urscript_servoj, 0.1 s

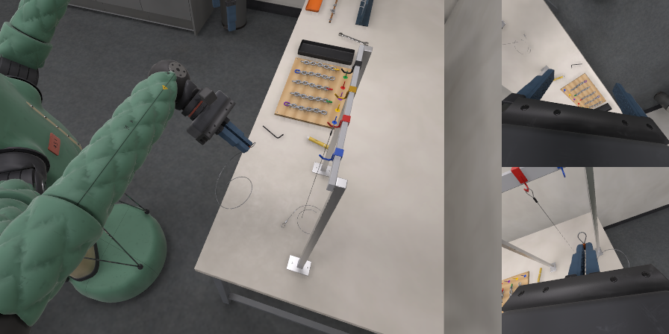R joints -15 127 37 129 73 -95 -75, 635 -420 503, 54 -64 -55, -77 -64 0, 4. L joints 130 21 -101 84 -54 98 -118, 739 -25 565, 0 0 -100, 0 100 0, 110. Torso joints 609. Camera 481 -811 1079, 21 49 -85, 92 -40 0
servoj([-0.2678, 2.2156, 0.6487, 2.2496, 1.2742, -1.6625, -1.3040]) # right
rq_move(245) # right
servoj([2.2656, 0.3586, -1.7581, 1.4617, -0.9408, 1.7107, -2.0537]) # left
rq_move(0) # left
set_torso([0.609])

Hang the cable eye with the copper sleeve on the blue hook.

servoj([-0.2211, 2.1455, 0.6129, 2.2214, 1.1420, -1.5589, -1.4750]) # right
rq_move(255) # right
servoj([2.2643, 0.3597, -1.7586, 1.4612, -0.9417, 1.7106, -2.0557]) # left
